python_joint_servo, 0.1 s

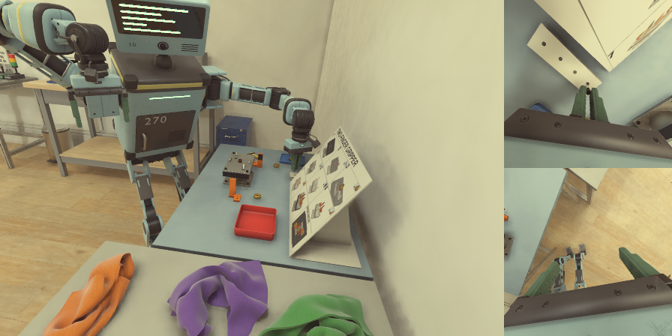R joints 11 135 35 115 133 -81 42, 408 -288 293, 0 0 -100, 0 -100 0, 110. L joints 111 53 -85 84 86 -89 18, 568 369 55, 0 -1 -100, -21 -98 1, 9. Torso joints 387. Base. Camera 1234 -396 531, -70 56 -45, 60 80 7
right.servo_j([0.199, 2.352, 0.605, 1.999, 2.318, -1.421, 0.729])
right.gripper.move(0.110)
left.servo_j([1.936, 0.931, -1.477, 1.466, 1.504, -1.549, 0.315])
left.gripper.move(0.009)
torso.move(0.387)
base.move(0.000, 0.000, 0.000)

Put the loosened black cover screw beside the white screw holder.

right.servo_j([0.199, 2.352, 0.605, 1.999, 2.318, -1.420, 0.729])
left.servo_j([1.931, 0.924, -1.476, 1.441, 1.495, -1.541, 0.233])
left.gripper.move(0.000)
